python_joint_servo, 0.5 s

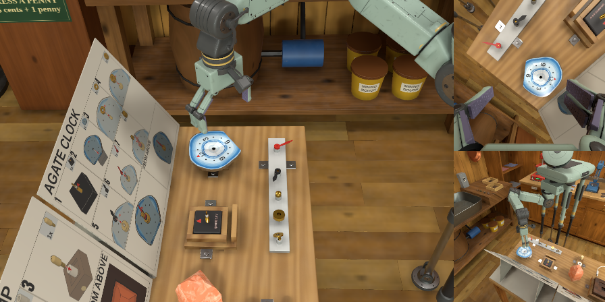R joints 25 112 -84 91 -67 96 -83, 700 212 124, -1 -1 -100, 48 88 -1, 120. Torso joints 618. Camera 347 964 899, 29 -62 -73, -93 -37 -5
arm.servo_j([0.430, 1.950, -1.463, 1.590, -1.177, 1.675, -1.444])
arm.gripper.move(0.120)
torso.move(0.618)

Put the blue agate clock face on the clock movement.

arm.servo_j([0.357, 1.908, -1.541, 1.554, -1.235, 1.604, -1.317])
